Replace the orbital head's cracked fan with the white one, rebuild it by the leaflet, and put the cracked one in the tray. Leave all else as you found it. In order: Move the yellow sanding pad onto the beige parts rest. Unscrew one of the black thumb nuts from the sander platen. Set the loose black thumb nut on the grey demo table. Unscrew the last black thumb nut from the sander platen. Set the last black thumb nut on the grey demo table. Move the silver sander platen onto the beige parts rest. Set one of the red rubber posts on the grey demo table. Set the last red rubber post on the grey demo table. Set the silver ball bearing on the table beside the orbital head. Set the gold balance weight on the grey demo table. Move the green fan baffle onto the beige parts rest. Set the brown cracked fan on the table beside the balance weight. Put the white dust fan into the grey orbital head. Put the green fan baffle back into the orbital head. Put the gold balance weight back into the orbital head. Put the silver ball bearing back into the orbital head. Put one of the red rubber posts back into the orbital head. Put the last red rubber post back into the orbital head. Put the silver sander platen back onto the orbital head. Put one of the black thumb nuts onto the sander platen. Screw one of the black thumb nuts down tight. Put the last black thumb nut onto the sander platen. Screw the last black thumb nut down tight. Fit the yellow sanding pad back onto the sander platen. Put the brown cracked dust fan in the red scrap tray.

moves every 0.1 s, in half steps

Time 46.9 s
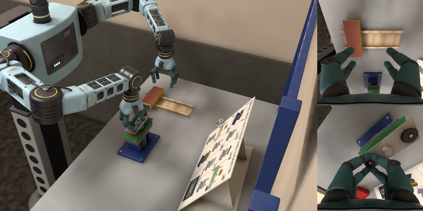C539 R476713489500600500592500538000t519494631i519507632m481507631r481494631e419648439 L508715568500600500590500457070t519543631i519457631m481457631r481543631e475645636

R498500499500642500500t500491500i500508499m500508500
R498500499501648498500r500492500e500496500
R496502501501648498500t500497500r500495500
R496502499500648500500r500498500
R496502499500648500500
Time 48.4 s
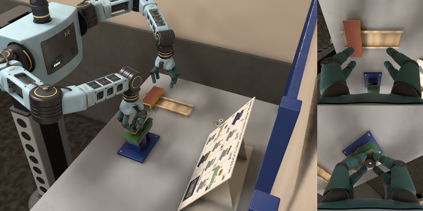C539 R477713489500600500410500457013t518485631i519515631m481515631r481485631e419648439 L508715568500600500590500457070t519543631i519457631m481457631r481543631e475645636

R496502501500650500500
R498500499500650500500e503496503
R498500499500648500500
R498500499500648500500
R498502499500648500500
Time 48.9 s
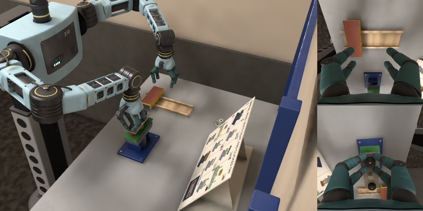C539 R476713489500600500417500556013t518485631i519515631m481515631r481485631e419647439 L508715568500600500590500457070t519543631i519457631m481457631r481543631e475645636

R498502499500648500500e502494501 Le501502498
R496502499500648500500
R496502499500650500500
R496502499500650500500
R498500499501642498500
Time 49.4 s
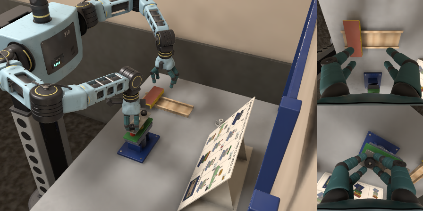C539 R476713489500600500507500600013t518485631i519515631m481515631r481485631e419647439 L508715568500600500590500457070t519543631i519457631m481457631r481543631e475645636

R498500499501602498500
R498500499500558500500
R496502499
hold
hold
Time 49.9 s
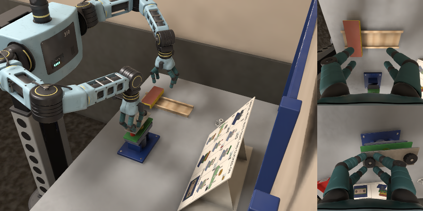C539 R476713489500600500550500587013t518485631i519515631m481515631r481485631e419647439 L508715568500600500590500457070t519543631i519457631m481457631r481543631e475645636

hold
R498502499501494498500t500505500i500496500m500495500r500505500
R498502499501486498500
R498500499501478498500r500505500
R496500499500464500500t500505500i500496500m500495500r500505500
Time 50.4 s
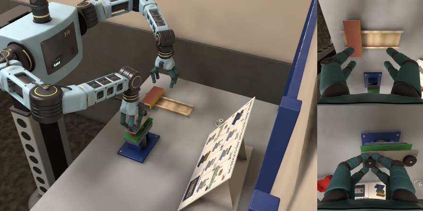C539 R477713489500600500543500590005t518490631i519511631m481510631r481490631e419647439 L508715568500600500590500457070t519543631i519457631m481457631r481543631e475645636

R496500499500432500500t500505500i500496500m500495500r500505500
R496502499500398500500r500505500
R498502499500372500500t500504500i500496500m500496500r500504500
R497502501500362500500t500502500i500496500r500501499e503496503
R497502501500356500500t500502499i500498499m500497499r500504498
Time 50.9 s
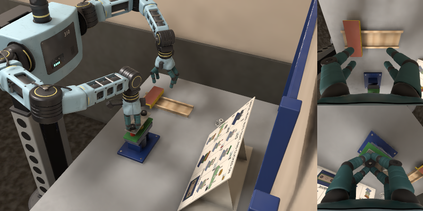C539 R476713489500600500470500595000t519494631i519508632m481506631r481492632e419648439 L508715568500600500590500457070t519543631i519457631m481457631r481543631e475645636

R497502501500356500500t500505497i500492496m500491496r500511495
R498502499498354499500t500509495i500486493m500486493r500517492
R496500499499354497500t500510495i500484492m500485492r500518491
R496500499501354498500
R496500499500356500500
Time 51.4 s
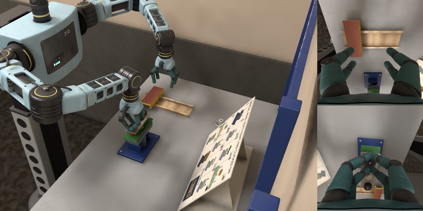C539 R476713489500600500403500525000t519496630i519507631m481505631r481493631e419647439 L508715568500600500590500457070t519543631i519457631m481457631r481543631e475645636

R498500499500356500500m500485492
R498500499500356500500
R498500499501354498500
R496500499501354498500
R496500499501354498500e500494500 Le501500498
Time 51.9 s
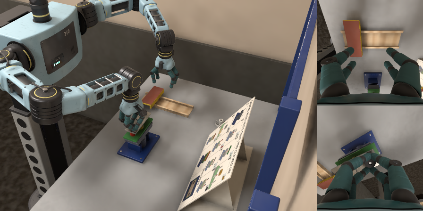C539 R476713489500600501428501431000t519496630i519507631m481505631r481493631e419648439 L508715568500600500590500457070t519543631i519457631m481457631r481543631e475645636

R498500499499356497500
R498500499498356499500
R498500499500356500500
R498500499500354500500
R498500499500354500500
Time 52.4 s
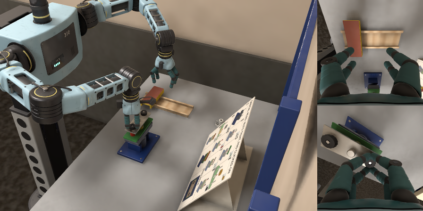C539 R476713489500600500520500402000t519496630i519507631m481505631r481493631e419648439 L508715568500600500590500457070t519543631i519457631m481457631r481543631e475645636

R498500499501354498500
R498500499501354498500
R497500501500356500500e503496503
R497500501500356500500
R497500501500356500500
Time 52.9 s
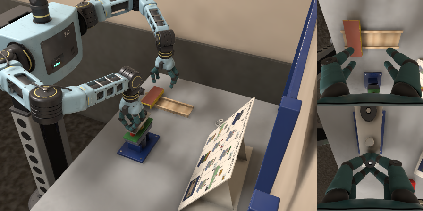C539 R476713489500600500594500465000t519496630i519507631m481505631r481493631e419648439 L508715568500600500590500457070t519543631i519457631m481457631r481543631e475645636

R497500501500354500500
R497500501500354500500
R497500501500362500500
R497500501500400500500
R496500501500444500500
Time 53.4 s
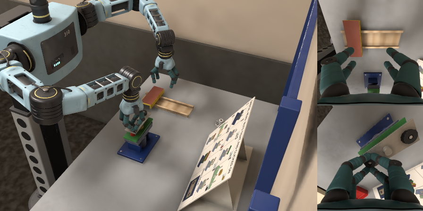C539 R477713489500600500586500551000t519496630i519507631m481505631r481493631e419648439 L508715568500600500590500457070t519543631i519457631m481457631r481543631e475645636

hold
hold
R497500501500498500500
hold
hold
hold
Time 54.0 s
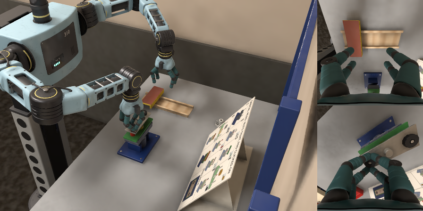C539 R476713489500600500583500556000t519496630i519507631m481505631r481493631e419648439 L508715568500600500590500457070t519543631i519457631m481457631r481543631e475645636

R497502501500546500500t500507496i500487493m500487493r500515492
R496500501500592500500t500500499i500495497m500496497r500506496e500496500
R496500499500630500500t500492501i500504500m500506500r500496500 Le503508497
R496500499500642500500t500490501i500508501m500509500r500492500
R496502499500648500500r500491501
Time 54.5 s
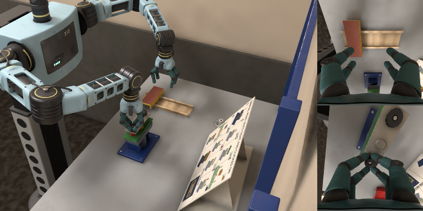C539 R476713489500600500600500491007t519488631i519511631m481511631r481490631e419648439 L508716568500600500590500457070t519543631i519457631m481457631r481543631e475645636

R496502501501648498500i500506501m500506500r500491501
R498502499501650498500r500496500e500494500 Le501500498
R498502499500650500500i500501500r500499500
R499502497500650500500
R498500499500648500500
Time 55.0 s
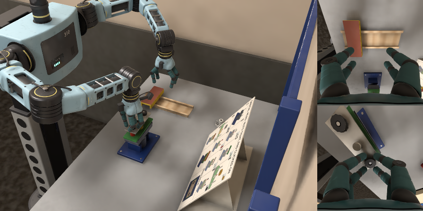C539 R477713489500600500542500409013t519485631i519515631m481515631r481485631e419648439 L508715568500600500590500457070t519543631i519457631m481457631r481543631e475646636

R496500499500648500500
R496500501500648500500
R496502499501650498500
R498502499501650498500
R498502499500650500500e503496503
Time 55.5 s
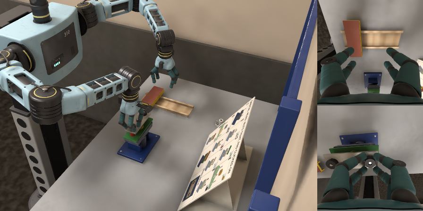C539 R476713489501600500443501418013t519485631i519515631m481515631r481485631e419648439 L508715568500600500590500457070t519543631i519457631m481457631r481543631e475646636

R498500499500648500500
R498500499500648500500
R498502499500648500500
R496502501500650500500
R496502499500650500500e501492503
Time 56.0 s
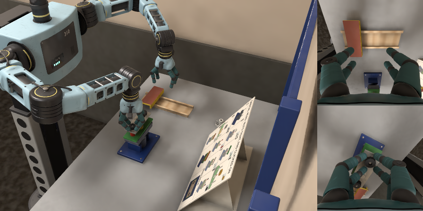C539 R476713489500600500400500508013t519485631i519515631m481515631r481485631e419648439 L508715568500600500590500457070t519543631i519457631m481457631r481543631e475645636

R496500499500650500500
R498500499500648500500
R498500499500648500500
R498502499500648500500
R498502499500648500500
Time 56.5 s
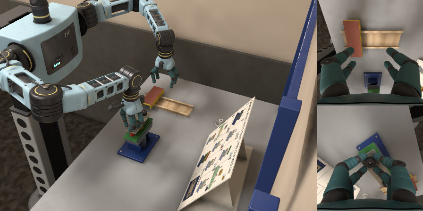C539 R477713489500600499456501590013t519485631i519515631m481515631r481485631e419647439 L508715568500600500590500457070t519543631i519457631m481457631r481543631e475646636

R496502499503650499500
R496502499501650498500
R496502499501642498500
R498500499500602500500
R498500499502558501500
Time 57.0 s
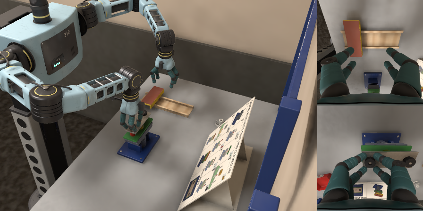C539 R476713489500600500545500589013t519485631i519515631m481515631r481485631e419647439 L508715568500600500590500457070t519543631i519457631m481457631r481543631e475646636

hold
hold
hold
hold
R496502501500494500500t500505500i500495500m500496500r500505500
R496502501500486500500
